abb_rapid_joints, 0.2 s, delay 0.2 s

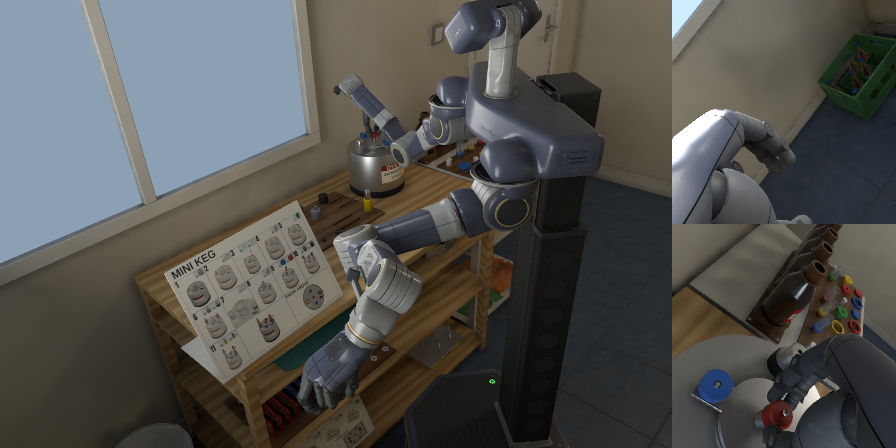R joints 69 59 -16 60 -23 -109 70, 248 -734 219, 1 0 -100, -75 -66 -1, 17, tips 14 30 124, 24 61 125, 6 62 125, -10 43 56, -22 42 50. L joints 3 73 69 97 -39 -99 -64, 445 501 257, 0 0 -100, -95 -33 0, 45, tips 15 -17 124, 24 -76 126, 7 -77 125, -10 -40 66, -21 -40 60. Torso joints 601. Base. Camera 406 1126 979, 1 -85 -52, -100 4 -8
T_ROB_R: MoveAbsJ [69.4,59.4,-16.1,60.3,-23.2,-109.0,69.5], vmax, fine, tool0;
T_ROB_R: g_MoveTo 17.1;
T_ROB_R: Set_thumb [14.1,29.5,123.7];
T_ROB_R: Set_index [23.7,60.9,125.3];
T_ROB_R: Set_middle [6.4,62.3,124.5];
T_ROB_R: Set_ring [-10.1,43.1,55.5];
T_ROB_R: Set_little [-22.0,41.7,50.5];
T_ROB_L: MoveAbsJ [2.8,73.2,68.9,96.8,-38.6,-98.8,-64.4], vmax, fine, tool0;
T_ROB_L: g_MoveTo 44.6;
T_ROB_L: Set_thumb [15.0,-16.8,124.1];
T_ROB_L: Set_index [23.8,-76.2,125.5];
T_ROB_L: Set_middle [6.6,-76.6,125.4];
T_ROB_L: Set_ring [-9.9,-40.4,66.1];
T_ROB_L: Set_little [-21.0,-39.5,59.6];
Set_torso [600.6];
Set_base [0.0,0.0,0.0];

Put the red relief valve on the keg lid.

T_ROB_R: MoveAbsJ [61.9,73.7,-2.6,30.0,-34.2,-115.7,101.9], vmax, fine, tool0;
T_ROB_R: g_MoveTo 2.4;
T_ROB_R: Set_thumb [17.1,43.5,119.7];
T_ROB_R: Set_index [22.2,52.8,122.8];
T_ROB_R: Set_middle [6.1,56.5,122.3];
T_ROB_R: Set_ring [-10.0,42.7,55.8];
T_ROB_R: Set_little [-21.4,41.3,50.6];
T_ROB_L: MoveAbsJ [2.8,73.3,68.8,96.9,-38.7,-98.9,-64.5], vmax, fine, tool0;
T_ROB_L: g_MoveTo 44.4;
T_ROB_L: Set_thumb [15.1,-16.8,124.1];
T_ROB_L: Set_index [23.8,-75.9,125.5];
T_ROB_L: Set_ring [-10.0,-40.5,65.3];
T_ROB_L: Set_little [-20.7,-39.5,59.7];
Set_base [0.0,0.1,0.0];
